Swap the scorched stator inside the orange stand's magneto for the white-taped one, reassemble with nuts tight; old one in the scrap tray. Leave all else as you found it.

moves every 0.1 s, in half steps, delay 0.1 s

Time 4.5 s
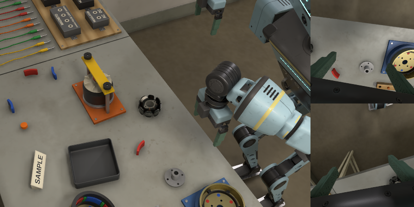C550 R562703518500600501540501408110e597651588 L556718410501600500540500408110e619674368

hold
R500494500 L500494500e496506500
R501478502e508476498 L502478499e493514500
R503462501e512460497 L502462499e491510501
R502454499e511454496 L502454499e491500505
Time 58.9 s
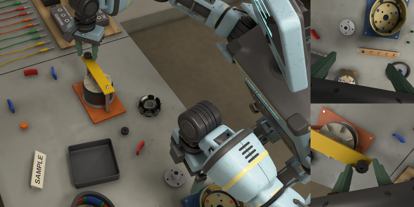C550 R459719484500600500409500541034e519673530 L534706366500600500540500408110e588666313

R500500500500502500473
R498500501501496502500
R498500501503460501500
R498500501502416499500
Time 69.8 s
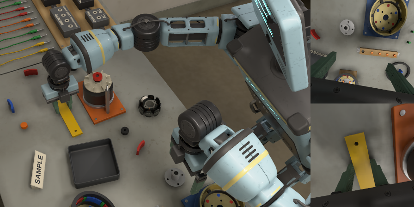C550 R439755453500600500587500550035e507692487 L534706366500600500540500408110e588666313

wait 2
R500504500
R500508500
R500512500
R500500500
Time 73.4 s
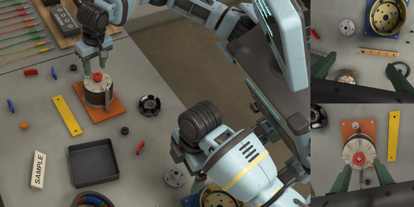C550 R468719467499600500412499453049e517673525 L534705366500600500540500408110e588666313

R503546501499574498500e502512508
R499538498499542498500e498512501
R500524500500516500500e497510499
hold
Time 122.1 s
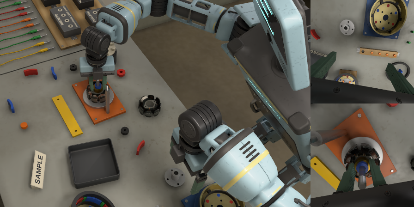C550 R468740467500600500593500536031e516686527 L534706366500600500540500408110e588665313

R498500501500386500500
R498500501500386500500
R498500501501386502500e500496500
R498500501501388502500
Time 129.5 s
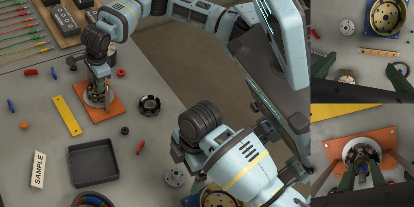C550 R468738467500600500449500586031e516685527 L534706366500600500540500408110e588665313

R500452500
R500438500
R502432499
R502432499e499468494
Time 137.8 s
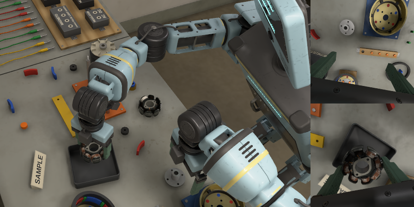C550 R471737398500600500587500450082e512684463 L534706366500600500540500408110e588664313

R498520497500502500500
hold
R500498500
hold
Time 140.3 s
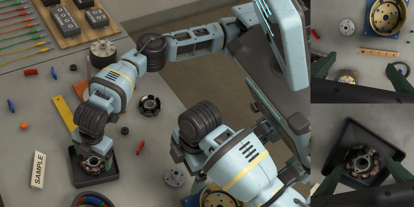C550 R471744398499600500588501452095e511689464 L534706366500600500540500408110e588665313

R543472561499444498500e478484597
R557484580501428497500e482492611
R566488591502418499500e489496616
R570492598502412499500e498500618
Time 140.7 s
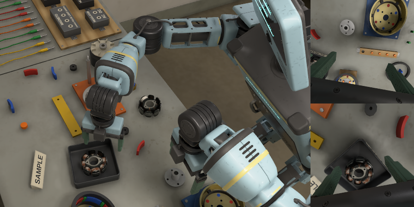C550 R483738414499600500600501503095e507686487 L534705366500600500540500408110e588665313

R572496602501408497500e507502617
R572500602501408497500e515502612
R575502602501408497500e524502611
R575506602502408499500e531504607
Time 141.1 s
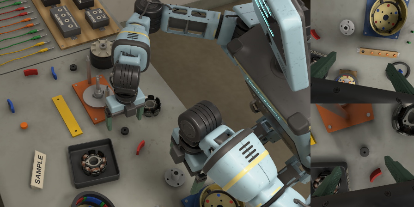C550 R499738436499600500575501566095e510687512 L534705366500600500540500408110e588665313

R574510601502408499500e538506603
R567516593501414497500e542508591
R556520578501426497500
R538526552502450499500
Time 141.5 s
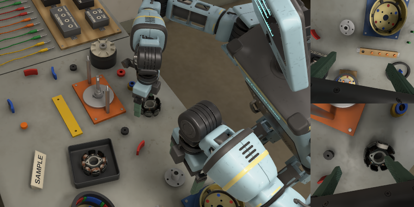C550 R512741454499600500528501596095e519688532 L534705366500600500540500408110e588665313

R519526524502474499500
R506518506500490500500
hold
R498500501500500500500
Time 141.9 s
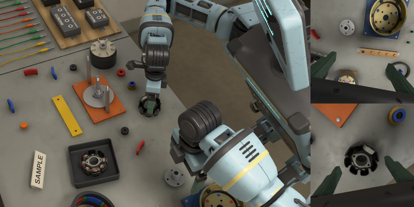C550 R516745459499600500510500600095e521690535 L534706366500600500540500408110e588665313

hold
Re497510499 Le498506501
R499508498500502500500
R499516498
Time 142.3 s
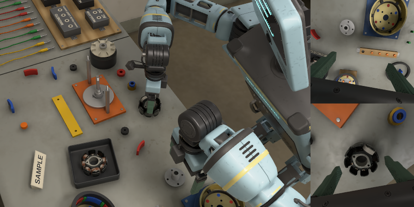C550 R515746459500600500510500599095e521692535 L534706366500600500540500408110e588667313

R497520499500502500500
R500528500
R500526500
R500518500500500500472
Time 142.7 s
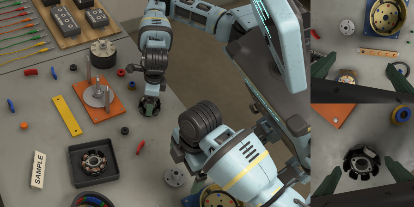C550 R515751459500600500511500599095e521694535 L534706366500600500540500408110e588666313

hold
R500502500
hold
hold
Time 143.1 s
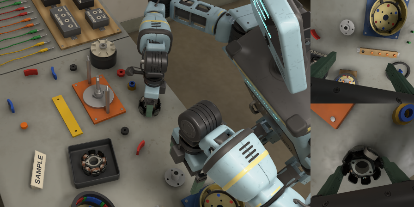C550 R515752459500600500511500599082e521694535 L534706366500600500540500408110e588666313

hold
R500486500
R500468500
R499444498
R497428499500508500500
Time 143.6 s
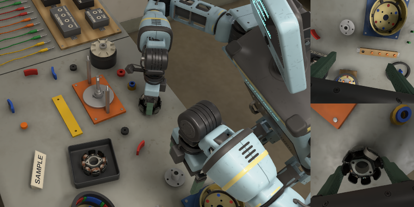C550 R515746459500600500511500599082e521692535 L534706366500600500540500408110e588666313

R489424502500544500500e499466498
R477428504500582500500e500464500
R462434506500604500500
R451440508500612500500
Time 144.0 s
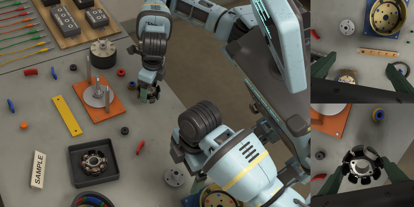C550 R510730460500600500559500580082e521685535 L534706366500600500540500408110e588666313

R447444508500616500500
R444446508500616500500e495476491
R442448509501614502500e497470488
R441450510501616502500e495476487
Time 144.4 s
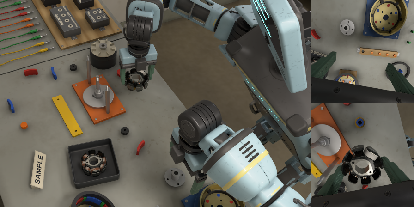C550 R497718462500600500600500495082e520680533 L534706366500600500540500408110e588666313

R441452510500616500500e494482485
R439450511499614503500e493474481
R439456511501614502500e493476481
R436456510499616503500e490480476
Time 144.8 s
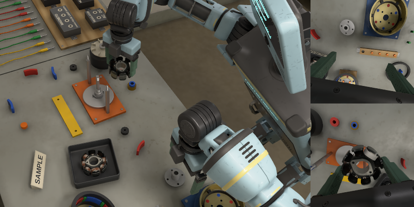C550 R485709464500600500569500428082e518676529 L534706366500600500540500408110e588666313

R434458511499616503500e492476475
R436464510500612500500e489480469
R445478509500598500500e492484475
R456500508501578502500
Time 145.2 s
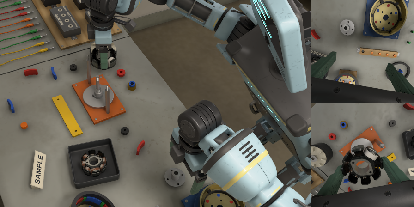C550 R470702467501600500486500401082e516671523 L534706366500600500540500408110e588666313

R475530505501546502500
R494554501
R501570502
R500572500
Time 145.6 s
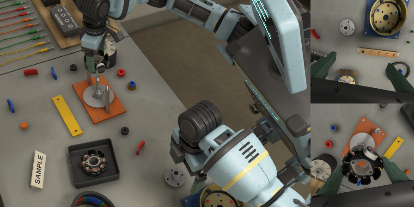C550 R468714467500600500473500404082e516676524 L534705366500600500540500408110e588666313

R502570499e504524514
R502570499e503522512
R502570499e504526511
R500568500e502524508
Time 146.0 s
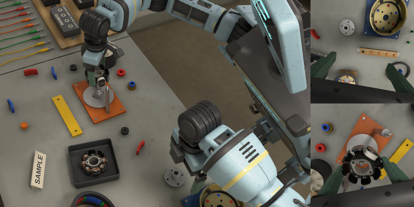C550 R468728467500600500474500404082e516682526 L534705366500600500540500408110e588666313

R500554500
R503538501
R501518502
hold
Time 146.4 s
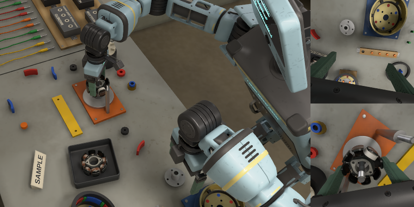C550 R468738467500600501474501404082e516685526 L534706366500600500540500408110e588666313

hold
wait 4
R501498497
R501502497
R502506499
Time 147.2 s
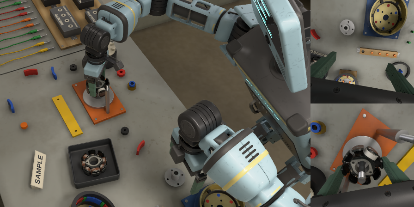C550 R468738467500600500474500404082e516685526 L534706366500600500540500408110e588666313

R501508502
R500508500
R500508500
R500508500
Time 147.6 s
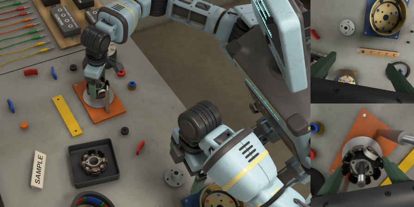C550 R468740467500600500474501404082e516686526 L534706366500600500540500408110e588666313

R500508500
R500508500
R500508500
R500506500
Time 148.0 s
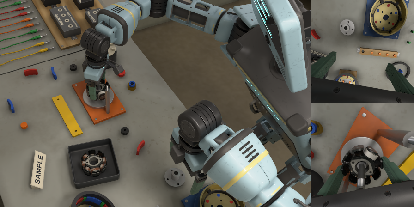C550 R468742467500600501473501404082e516687526 L534706366500600500540500408110e588666313

R500508500
R502508499
R502508499
R502508499
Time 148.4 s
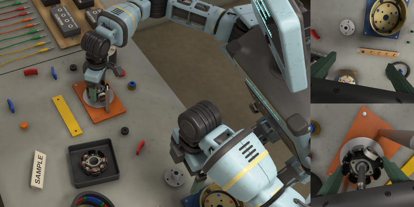C550 R468744467500600501474501404082e516688526 L534706366500600500540500408110e588666313

R502508499
R502508499
R499510498
R499514498
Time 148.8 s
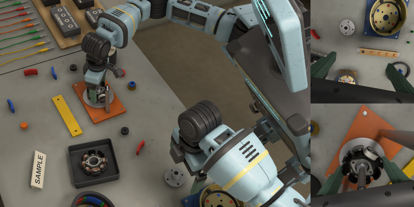C550 R468746467500600500474500404082e516688526 L534705366500600500540500408110e588666313

R499498498
hold
hold
R502498499498500501500
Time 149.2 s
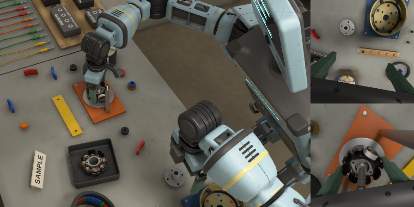C550 R468746467500600501474501404082e516688526 L534706366500600500540500408110e588666313

hold
hold
R499498498500500500513
R501500497
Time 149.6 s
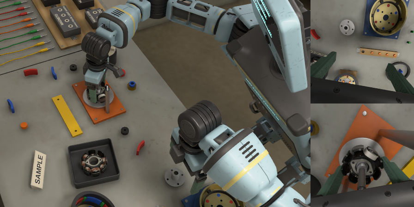C550 R468746467500600500474500404082e516689527 L534706366500600500540500408110e588666313

hold
R501502502
hold
R500492500
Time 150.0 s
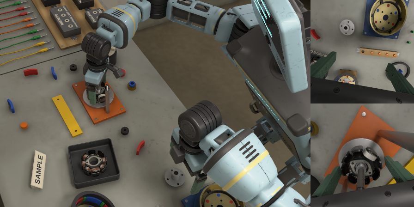C550 R468746467500600500474500404095e516689527 L534706366500600500540500408110e588666313

R500478500
R500458500500494500500
R500440500500484500500
R500428500500456500500
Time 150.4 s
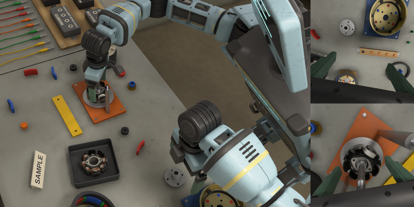C550 R468739467500600500477500403095e516686527 L534706366500600500540500408110e588666313

R501420502502420499500e500468496
R504416502502398499500e500466496
R505414504500390500460e502466496
R510418506502390499460
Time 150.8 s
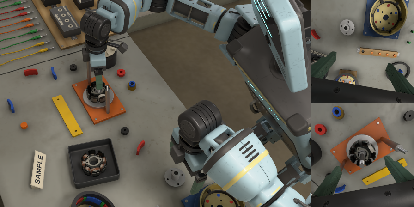C550 R469721467500600500537500407095e516679526 L534706366500600500540500408110e588666313

R517420509502390499460
R528434516502392499469
R543456526502396499500e517488529
R551494530501398497500e524504544
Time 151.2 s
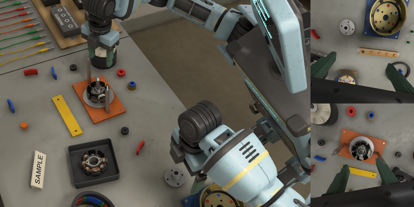C550 R474706470500600500593501464049e518675529 L534706366500600500540500408110e588666313

R553532531499394498500e529518553
R550560529499390498500
R546566526502390499500
R539570523502390499500
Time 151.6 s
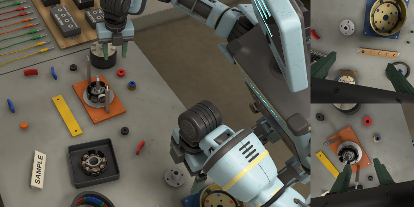C550 R485713477500600500590500543049e525681540 L534706366500600500540500408110e588666313

R535572519500392500500
R534576517499390498500e528520535
R532578518499388498500
R528576516500390500500
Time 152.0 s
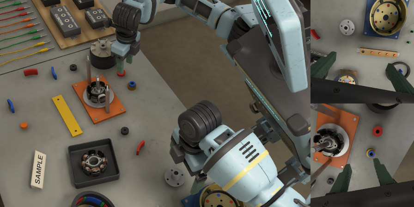C550 R493730481500600500530500595049e531686548 L534706366500600500540500408110e588666313

R525576515500392500500
R518564510500410500500
R510548506500434500500
R505528501500462500500
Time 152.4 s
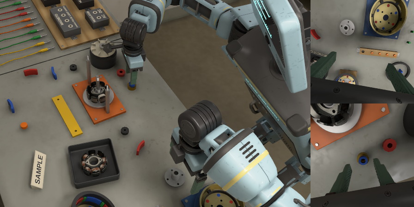C550 R498746484500600500455500589049e534690551 L534705366500600500540500408110e588666313

R501510502500486500500
hold
hold
R500500500
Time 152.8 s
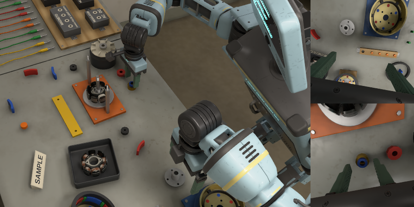C550 R498747484500600500449500586049e534691551 L534706366500600500540500408110e588666313

R501506502
R503516501
R503524501
R500528500
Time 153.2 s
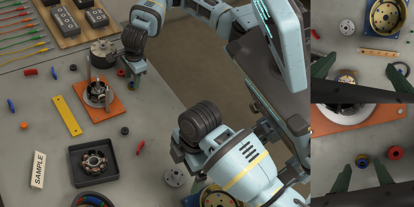C550 R498750484500600500449500586049e535692551 L534706366500600500540500408110e588666313

R500524500
R500516500500502500467
hold
R500502500500500500500
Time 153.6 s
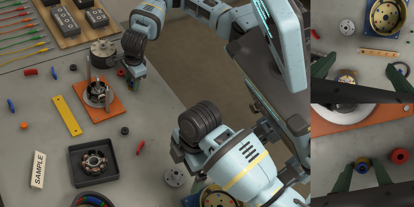C550 R498754484500600500450500587031e534693551 L534706366500600500540500408110e588666313

hold
hold
hold
R500488500
R496472498500498500500e495484496
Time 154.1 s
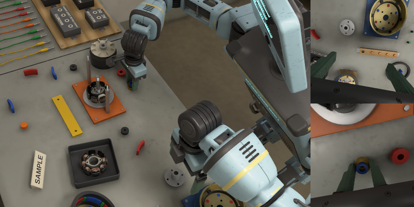C550 R498753484500600500450500586031e534692551 L534706366500600500540500408110e588666313

R482448490500496500500e487484487
R464428479500496500500e473482474
R449420472500494500500
R438414467500492500500
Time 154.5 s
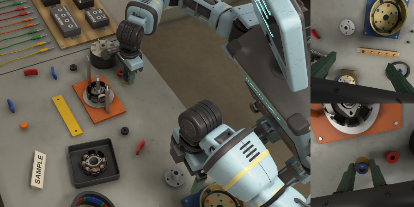C550 R491739480500600500447500585031e529688546 L534706366500600500540500408110e588666313

R434410463500494500500
R433416461503494501500
R430428460501494502500
R434444463501494502500
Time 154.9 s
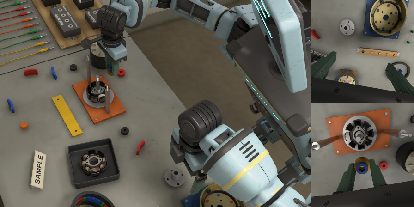C550 R476721472500600500443500582031e519683533 L534705366500600500540500408110e588666313

R449476472500494500500e474480453
R465506481
R483524491
R496528498
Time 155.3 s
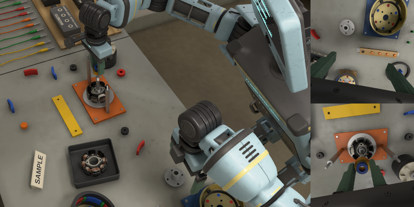C550 R468720467501600500440500580031e515681525 L534706366500600500540500408110e588666313

R500518500
hold
R500500500500498500500
hold
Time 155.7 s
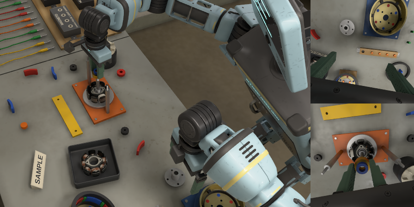C550 R468722467500600500440500580031e515682525 L534706366500600500540500408110e588666313

hold
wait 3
R501504502
R501508502
R500512500
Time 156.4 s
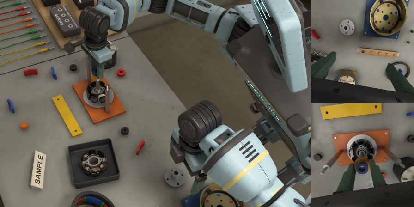C550 R468723468500600500440500580031e516682526 L534706366500600500540500408110e588666313

R500512500
R500510500
R500510500
R500510500
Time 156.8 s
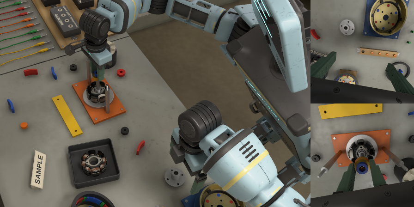C550 R468726468501600500440500580031e516684526 L534706366500600500540500408110e588666313

R500512500
R500510500
R502510499
R502510499
